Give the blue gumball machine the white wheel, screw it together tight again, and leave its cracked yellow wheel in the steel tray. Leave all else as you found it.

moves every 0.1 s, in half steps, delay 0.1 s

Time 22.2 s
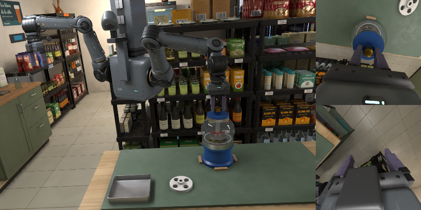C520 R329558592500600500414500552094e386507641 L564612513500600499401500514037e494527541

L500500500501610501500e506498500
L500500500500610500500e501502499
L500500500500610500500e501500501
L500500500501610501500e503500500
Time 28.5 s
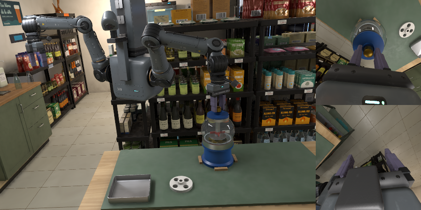C520 R329558592500600500414500552094e386507641 L564612513500600499408500461037e494526542

L500500500501608501500e500508492
L500500500501608501500e503498500
L500500500500610500500e500502497
L500500500500610500500e499500501
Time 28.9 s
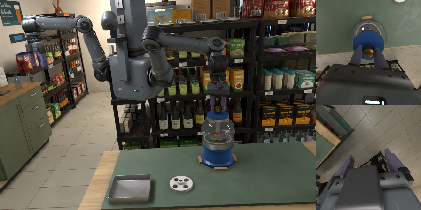C520 R329558592500600500414500552094e387507641 L564612513500600500414500551037e494528539

L500500500500610500500e501500501
L500500500500610500500e502496504
L500500500500610500500
L499500501501610501500e500500500
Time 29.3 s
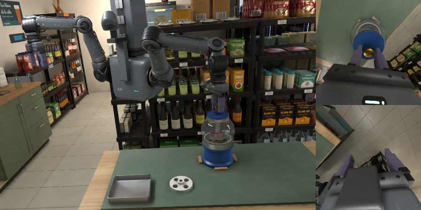C520 R329558592500600500414500552094e386507642 L564612513500600500470500596037e494528540

L500500500501608501500e500498500
L500500500500608500500e500496506
L500500500500602500480e499500501
L500500500500560500500
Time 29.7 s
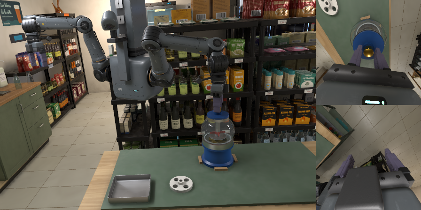C520 R329558592500600500414500552094e386507641 L564612513500600500551500586037e494528540

L500500500500516500500
L500500500500498500500
L500500500
hold
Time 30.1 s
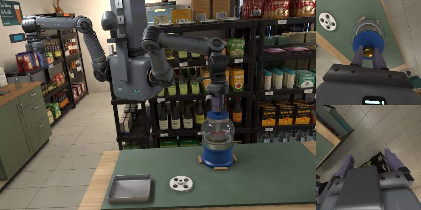C520 R329558592500600500414500552094e386507642 L564612513500600500571500571028e494529539

hold
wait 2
L500500500500454500500
L500500500500408500500e506480520
L500500500500392500500
